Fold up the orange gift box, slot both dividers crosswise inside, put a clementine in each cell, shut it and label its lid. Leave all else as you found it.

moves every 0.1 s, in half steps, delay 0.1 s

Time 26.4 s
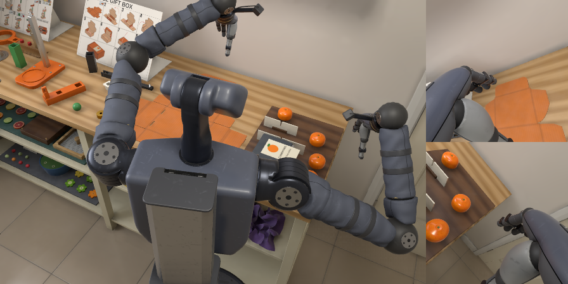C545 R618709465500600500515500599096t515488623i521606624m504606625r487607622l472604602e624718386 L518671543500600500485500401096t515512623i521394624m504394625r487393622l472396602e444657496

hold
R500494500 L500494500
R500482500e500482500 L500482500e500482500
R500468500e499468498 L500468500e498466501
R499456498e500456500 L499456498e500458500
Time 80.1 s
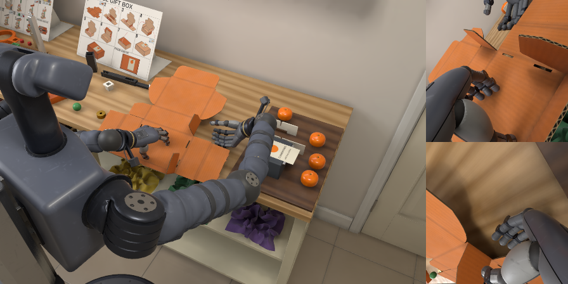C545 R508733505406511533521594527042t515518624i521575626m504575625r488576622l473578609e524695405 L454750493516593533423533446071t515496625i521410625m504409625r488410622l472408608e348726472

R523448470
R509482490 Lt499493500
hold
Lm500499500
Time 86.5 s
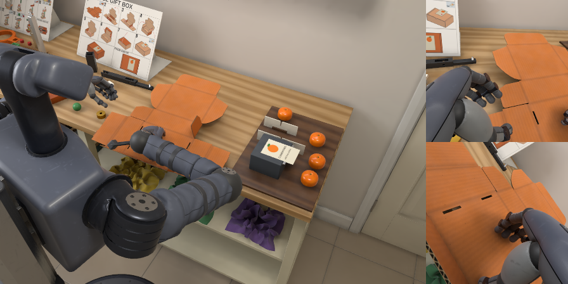C545 R450750495512597523494478597072t514504624i521591625m504590625r488590622l472592608e512702413 L409725531564571470457500410041t515481624i521425625m504425626r488424622l472422609e320710463

R505520496516500492500t503501500
R506520498512500493500
hold
Rm500501501
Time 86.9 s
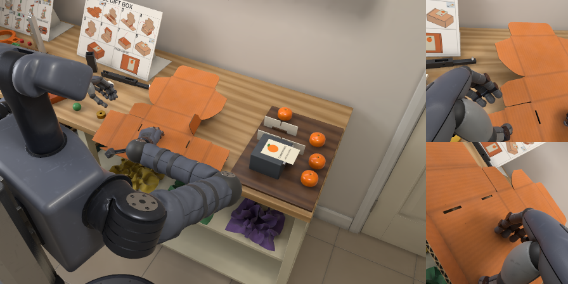C545 R450750495518593533492468594071t514504624i521589625m504590625r488590622l472592608e512704412 L409725531564571470457500410041t515481624i521425625m504425626r488424622l472422609e320710463

hold
Rt504500500
Rt504499501 L504506509487494501500t500505500i500495500m500495499r500495500l500495500
L505510519465482503500
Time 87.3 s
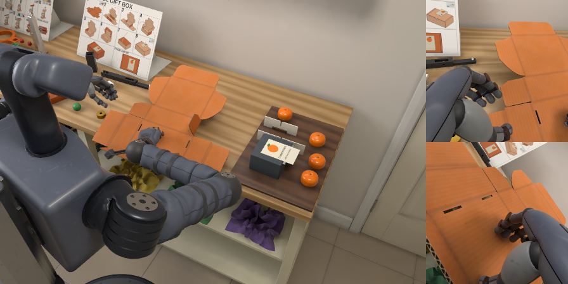C545 R450750494518593533492468594070t514505624i521589625m504591625r488590622l472592608e512704411 L409725531564571470457500410041t515481624i521425625m504425626r488424622l472422609e320710463

Rm500500501 L506512528451474506500m500496500
Rt505499500 L507512529448472505500
L509512529448472505500
R508520503t505499500 L508512527448472505500
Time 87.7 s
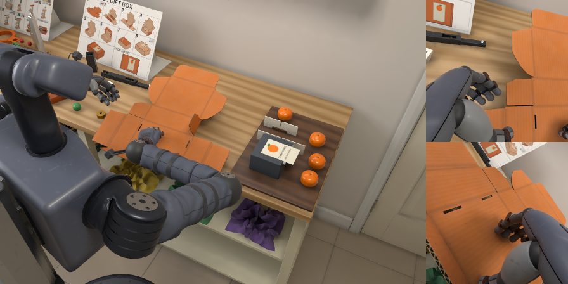C545 R450750495518593533492468594070t514504625i521589625m504590626r488590622l472592608e512704411 L410726535568561459473469409051t515486624i521420625m504420625r488420622l472417609e321705471

L506512528448472505500
L506514528448472505500
Rt506499500 L508516527448472505500
L510518526448472505500
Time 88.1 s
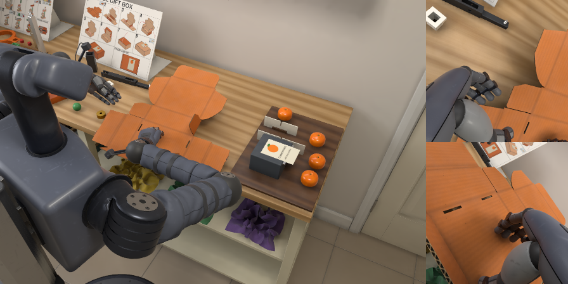C545 R450750495518593533492468594071t514504624i521589625m504590626r488590622l472592608e512704412 L412728540576546453493435425051t515486624i521420625m504420625r488420622l472417609e326700480

L520528529452474504500
Rt506499501 L535544529460480503500
L548544520472488500500t500496500i500501500m500501500r500502500l501503500
Rt507499501 L555530502484498493500t500491500i500504500m500502500
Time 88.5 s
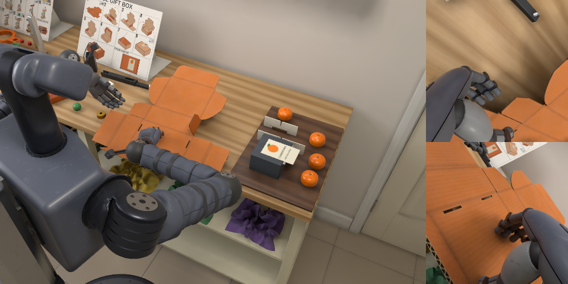C545 R450750495518593533492468594071t514504624i521589625m504590626r488590622l472592608e512704412 L417734546583531454507412453051t515486624i521420625m504420625r488420622l472417609e336702487

Rm499500500 L551516489489504489500t500496500i500502500m500501500l500502500
L547506484490506487500t500502500i500501500m500501500
L536504488494504490500
L518502495496502495500
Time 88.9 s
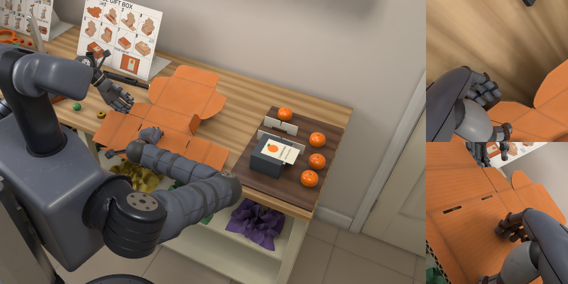C545 R450750495518593533492468594071t514504625i521589625m504590625r488590622l472592608e512703412 L428737544585520451500407462044t515481624i521422625m504421625r488421622l472420609e345708489

hold
Rt507499500
hold
Rt508499500 L501504504
L501500504499500498500t500498500i500503500m500503500r500503500l500502500
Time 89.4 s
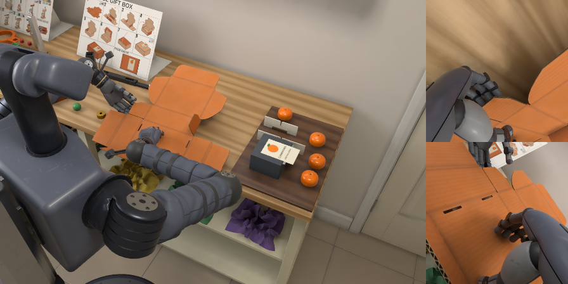C545 R450750495518593533492468594071t514504624i521589625m504590625r488590622l472592608e512703412 L430737543585517450497407464047t515484624i521422625m504422625r488421622l472420609e346709489

L499484498495504491500t500493500m500502500
L498466490490506485500t500498500m500502500
L503458486489506483500t500492499i500504499m500503499r500504500l500505500
L511458483490506485500t500502500i500501500m500501500r500501500l500501500
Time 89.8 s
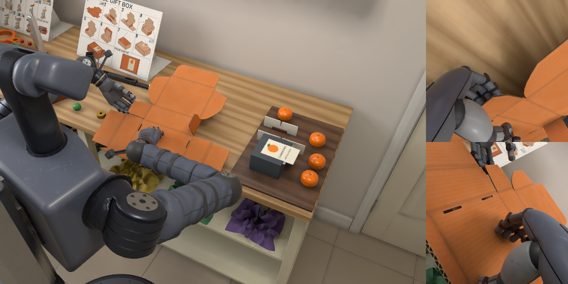C545 R450750495518592533491468594071t514504624i521589625m504590625r488590622l472592608e512703412 L430732542584510447491406468040t515480624i521424625m504424625r488424622l472422609e346709489

Ri500501500 L520462479491506488500r500499500
L528468478493504492500t500504501
Rm500501501 L536478477496502495500
R508520503 L536486482
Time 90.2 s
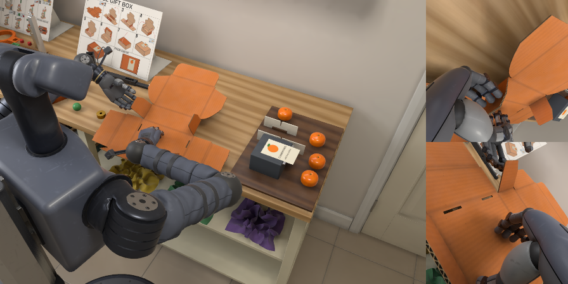C545 R450750495518592534492467594072t517503624i521590625m504590625r488590622l472592608e512704411 L433723536583499444481405474042t515481624i521424625m504424625r488424622l472423609e346710489

Rt504501500 L503498501501500502500
Rt502501500 L466508522504498505500
Rt501501501 L450518532505496507500
L455526533505496509500
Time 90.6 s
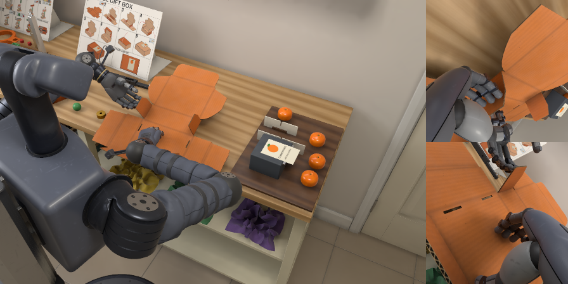C545 R450750495518593534492467594072t519503624i521590625m504590625r488590622l472592608e511704411 L433722536583500444482405473042t515481624i521425625m504425625r488424622l472423609e345709488

Rt500501501 L472540532505498509500
L487552528503498507500
Rt498502500i500498500m501499500 L502554523502498506500
Rt497508500i500495500m501498500 L515550516502498506500
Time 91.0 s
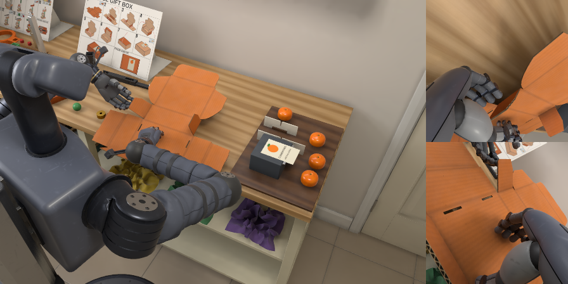C545 R450750495518593533492467594072t518503625i521590625m503590625r488590622l472592608e511704412 L426730542584507446488406469041t515481624i521425625m504425625r488424622l472423609e345708489

Rt498513500i500493501m501496500 L534532500501498502500
Rt498514500 L551512482499500498500
Rt499510500i500498500m500498500 L555506476497502497500
Rt499498500i500506499m500503500 L555508476t498493499
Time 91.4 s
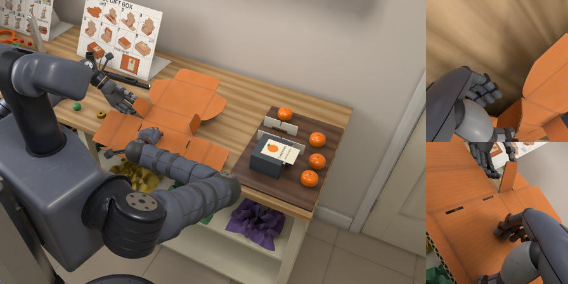C545 R449750494517593532492469595065t516505625i521584626m504587625r488590622l472592608e511704412 L432736542584508447489406468047t516487625i521425625m504425625r488424622l472423609e349711489

Ri500507499 L551502482499500498500
Ri500508500 L545502483499500496500
Ri500506500m500503501 L541502484497502497500
Rt498499500i500505500m499504501 L539502485
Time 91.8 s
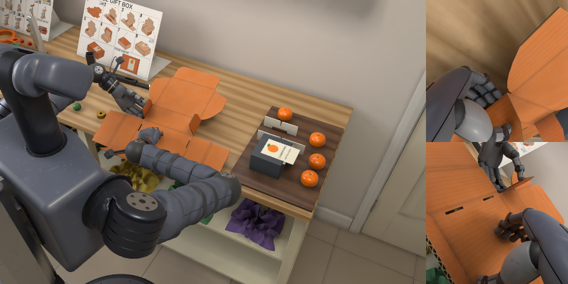C545 R449750494517593533492468594069t516504625i521588625m504587625r488590622l472592608e511704412 L443736536584505446487406470040t514480624i521425625m504425625r488424622l472423609e353715488

L527502492
Ri500499500m499505501
Ri500497500 L501502504499500498500t501500501
Rt497499500m499506501
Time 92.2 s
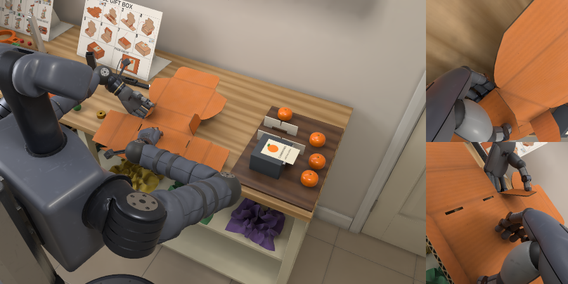C545 R449750494517593533492468594071t516504624i521593625m504587625r488590622l472592608e511704412 L448736534583505445486405471040t514480624i521425625m504425625r488424622l472423609e356716488

Lt501501501
Rm499507501 Lt501501500
hold
Rm500507501 L504504505
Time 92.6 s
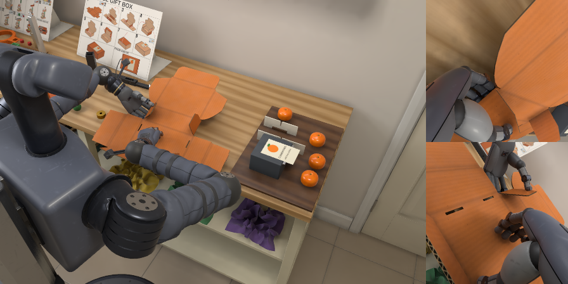C545 R449750494517593533492468594070t516504625i521590625m504588625r488590622l472592608e511704412 L448736534584504445485406471041t515481625i521425625m504425625r488424622l472423609e356716488

Rm500507501 L505506507
hold
Rm500506501
Rt497500499m500505501
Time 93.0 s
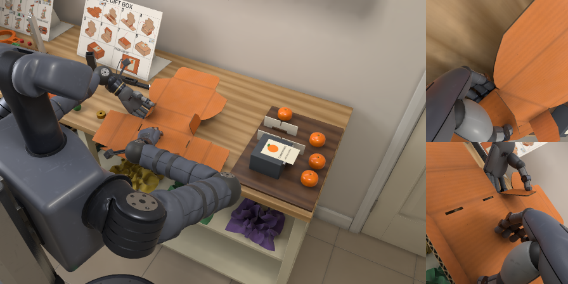C545 R449750494517593533492468594072t516504625i521590625m504591625r488590622l472592608e511704412 L448736534583504445485406471042t515482625i521425625m504425625r488424622l472423609e357716488

Rt496500499
L503504503i500505500m500505500r500505500l500504500
Rt496500500m500504500 L503506503i500500501
L503508503i500499500m500502500r500505500l500505500
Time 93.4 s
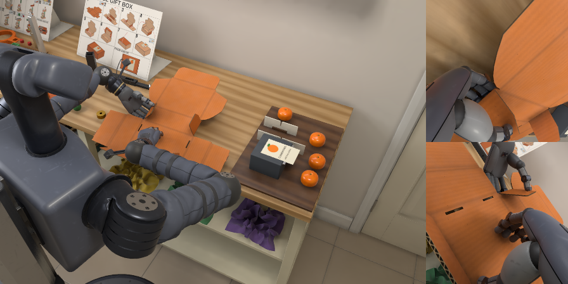C545 R449750494517593533493468594072t516504624i521590625m504591625r488590622l472592608e511704412 L448737534584504445485406471040t515482625i521427625m504427626r488427622l472425609e357716488

Rm500503500 L504508505t501489498i500504499m500500499r500504500
Rt496500501m500503501 L502508506t501483497i500508498m500502499
Rm500502501 L502508506t500491498i500504499m500501499
L503508503t500497500i500502500m500502500r500503500l500503500
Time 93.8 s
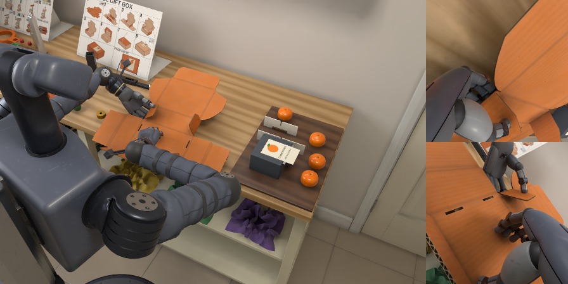C545 R449750494517593533493468594072t516504624i521590625m504591625r488590622l472592608e511704412 L449738535584504445485406471026t516472623i521431624m504429625r488431622l472429609e357716488

Rm500502501 L503508503m500502500r500503500l500504500
Rt495500500 L504510505t500499500i500502500
Rm500502500 Lt500498500i500502500m500502500r500502500l501502500
Rm500501500 L504508505t500497500i500502500r500502500l501502500
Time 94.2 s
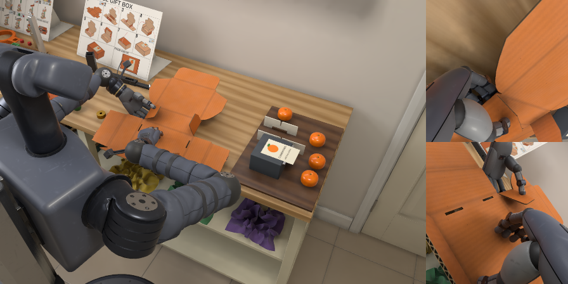C545 R449750494517593533493468594072t515504625i521590625m504591626r488590622l472592608e511704412 L449739535584504445485406471025t516472623i521432625m504431625r488434622l472432609e358716488

L502508506m500502500
L501508504t500496499i500502500r500502500l500502500
L503508503t500496499m500502500
Li500502500r500502500l500502500
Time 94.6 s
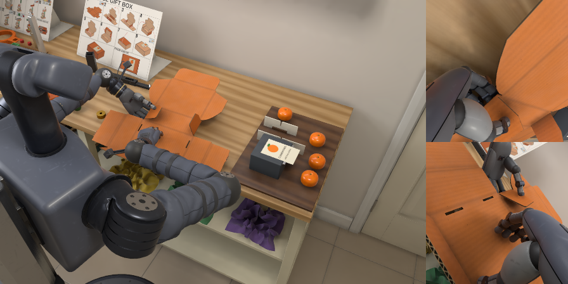C545 R449750494517593533493468594072t515504625i521590625m504591625r488590622l472592608e511704412 L449739535583504445485406471021t516471623i521435625m504433625r488436622l473435609e358716488

Rm501500500 Lt500496499
R501502504500500500500t495500499 Lm500501500
Li500501500r500501500l500501500
Rm500499500 Lt500497500i500502500m500501500r500502499
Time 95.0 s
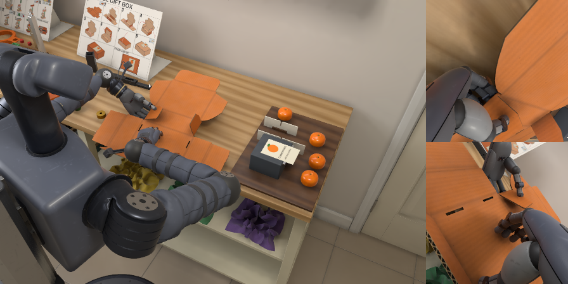C545 R449750495517593532493469595072t512503624i521590625m504591625r488590622l472592608e511704412 L449740536583504445485406471018t516468623i521436625m504435625r488438622l473436609e358717488

Rt499502500 Lt500496500m500502500
Lt500494499i500503499l500501500
Rt500502500 Lt500493498i500504499m500503500l500502500
R507506502 Lt500492498i500505499
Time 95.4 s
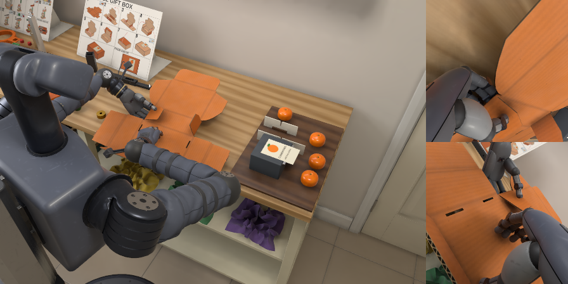C545 R449750495517593532493468595072t513503624i521590625m504590625r488590622l472592608e511704412 L449740536583504445485406471014t516466623i521437625m505436625r488439621l473437609e358717488

R512512504t501503501 L498500501t501493498i500505499m500503499
R516518507 Lt501493498i500505499m500503499l500501500
Lt501493498i499506498l500502500
L501508504t500493498i499507498m500503500r500501500
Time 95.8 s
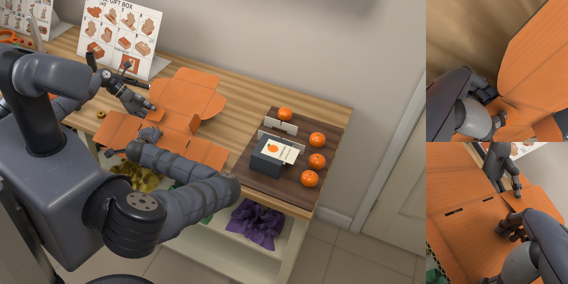C545 R449750495517593533492468594073t514502624i521590625m505590625r488590622l472592608e511704412 L449739535584504445485406471005t516460622i521440624m505440624r488440621l473439609e358717488

Rt500504500m499500500 L502510506t500493498i499507498
Rt501505500m498500501 L502508506t500491497i500507498m500503499l500501500
Lt501489496i500508498m500503499r500501500l500502500
Lt501488496i500509497m500504499
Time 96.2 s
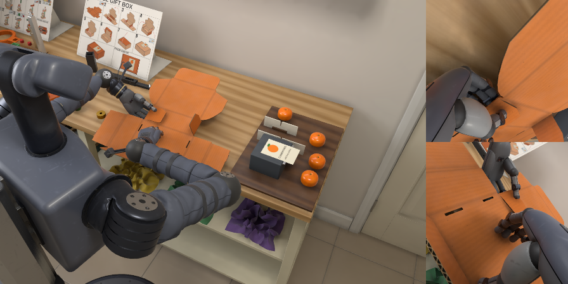C545 R449750495517593532492469595073t514502624i521590625m504590625r488590622l472592608e511704412 L449740536584504445485406471002t516459622i521442624m505442624r488440621l472441609e359717488

Rt501506501 Lt501487495i499510497r500501500
Lt501486494i499511496m500505498r500502500l500501500
L501502504501500497500t501485494l500502500
R513518506500502500500t501507501 L501496504509502495500t500490496i500508497
R514520508496502501500 L501492504513504490500t500495498i500505498m500503499
